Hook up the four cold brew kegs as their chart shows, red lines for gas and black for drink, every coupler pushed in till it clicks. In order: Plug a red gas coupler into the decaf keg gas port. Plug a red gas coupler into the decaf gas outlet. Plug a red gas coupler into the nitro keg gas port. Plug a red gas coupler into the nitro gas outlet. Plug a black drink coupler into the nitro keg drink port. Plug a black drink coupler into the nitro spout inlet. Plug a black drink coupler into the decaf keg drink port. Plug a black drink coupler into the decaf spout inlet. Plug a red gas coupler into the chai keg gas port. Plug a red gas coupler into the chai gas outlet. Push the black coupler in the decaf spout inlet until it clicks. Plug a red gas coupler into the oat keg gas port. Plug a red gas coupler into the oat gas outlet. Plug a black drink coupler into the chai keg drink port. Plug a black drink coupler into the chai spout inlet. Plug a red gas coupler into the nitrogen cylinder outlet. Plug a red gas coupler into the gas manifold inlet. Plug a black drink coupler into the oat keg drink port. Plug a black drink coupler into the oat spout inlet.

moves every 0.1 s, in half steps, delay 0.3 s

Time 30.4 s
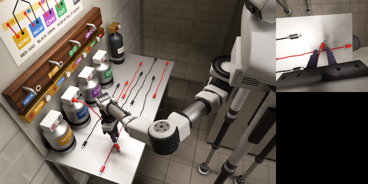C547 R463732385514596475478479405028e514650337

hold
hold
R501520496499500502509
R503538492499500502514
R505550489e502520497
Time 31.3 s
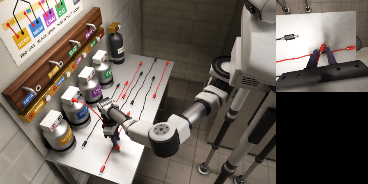C547 R463741383514596475478478405042e514653337

hold
hold
R500500500502500501460
R500500500502500501460
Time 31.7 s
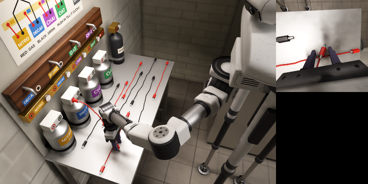C547 R464745382514596475478478405042e514656336

R500500500500500500460
hold
hold
R500500500500500500472
hold
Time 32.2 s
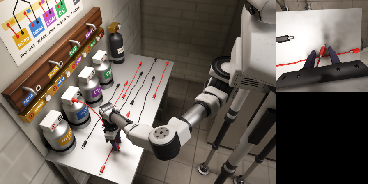C547 R464745382513596475478479405035e515656336

hold
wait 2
R503484482501490498500
R505464462502478497500
R505446445502466494500
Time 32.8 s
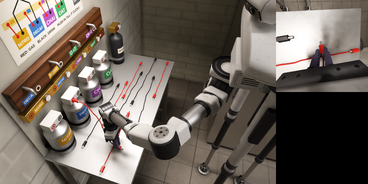C547 R464745382513596475479478405015e515656336

R505440445503462492500e526468477
R497442452503460492500
R492444463502460494500
R488448472502460494500
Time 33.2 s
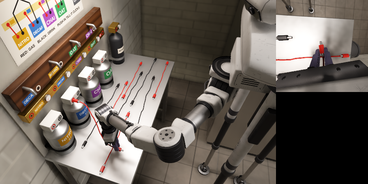C547 R465736373521596480497480402015e520652332

R486450475503460495500
R486452478505460493500
R485452480505460493500e503486500
R484452481503462495500e502480501
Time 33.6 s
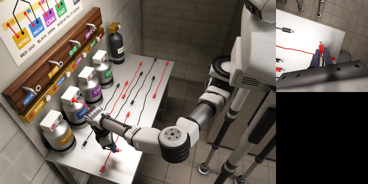C547 R462725367529595489523482404015e522648330

R483452483505462496500e502480501
R483452486505460496500
R482454490506460495500
R481456496505460496500
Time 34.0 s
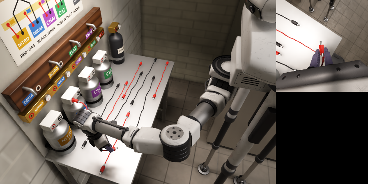C547 R459715363534594501547484413015e522645330

R482460502507460497500
R481462506507460497500
R480464511507460497500e498488503
R477464518506460499500
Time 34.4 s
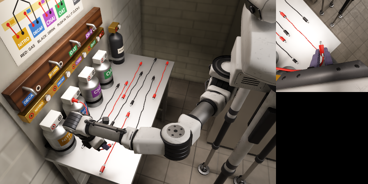C547 R456706362534593515569486429015e522644330

R477466523507460500500
R476468527507460500500
R475472532507460500500
R474472538507462500500e502492501
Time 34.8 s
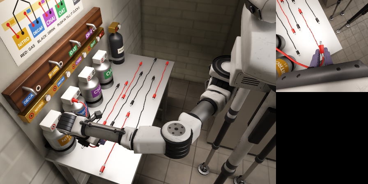C547 R451699365529592528586488450015e522642330

R474474540509462501500e503490500
R474472543508460503500e508490496
R474474543508460503500e508488496
R474472543508460503500
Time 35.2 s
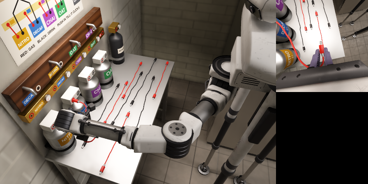C547 R446693372521590539596489474015e522641331

R473474542508460503500
R473474542507460505500
R473474542507460505500e510480497
R474472543507460505500e512476496
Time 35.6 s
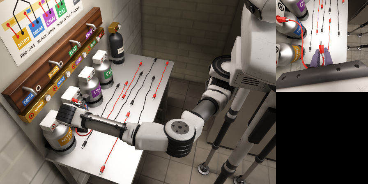C547 R441688380507588547600491502015e524638330

R474472543507462505500e510474500
R474474543505462506500e513474499
R473474542505460506500e510470502
R471474541505460506500e508466506
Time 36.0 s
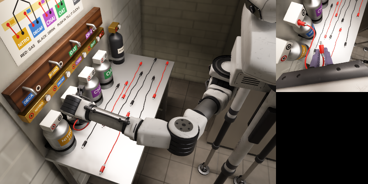C547 R436682389491586550596493528015e526634329

R471474538505460506500e505462511
R471476538504462508500e501468513
R468478539504462508500e498482510
R463478535504462508500e486496512
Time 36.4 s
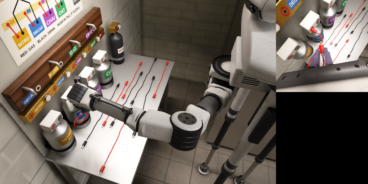C547 R430677397474584548584495553015e527627331

R461480531504460508500e481502513
R458484529503460507500e476508517
R454486527501460508500e472506522
R449490520501460508500e469500530
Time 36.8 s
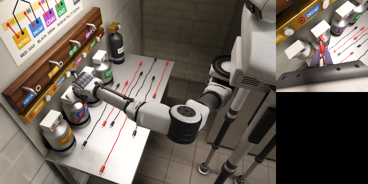C547 R423673404458581541567497574015e525625333

R447490519501460508500e470496533
R452492515501464508500e469496534
R461494514500470507500e472500529
R475496507499482504500e483502517
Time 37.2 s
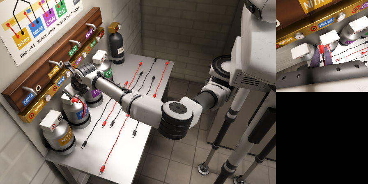C547 R413671409445578529545499589015e519626339

hold
hold
hold
hold
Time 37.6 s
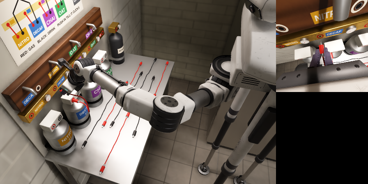C547 R408670410439577520532500595015e515626343

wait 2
R496500502497498490500
R494500505494494481500
R491498509492494477500
R491498509492494480500
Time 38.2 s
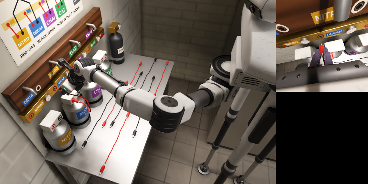C547 R408670410439577520532500595015e514626344

R488498506494496488500
R487498505
R489500502
hold
